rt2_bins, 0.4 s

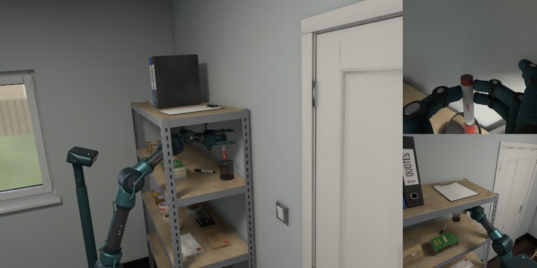R 724 154 1507, 94 21 -26, 31 -85 42, 12, tips 0 -19 128, 35 77 145, 12 11 130, -12 11 131, -35 79 145. Camera 67 -1363 1884, 32 93 -20, 94 -34 -7

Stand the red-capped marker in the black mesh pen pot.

0 130 118 97 156 129 115 255 128 128 128 128 128 128 128 128 128 128 128 128 128 128 128
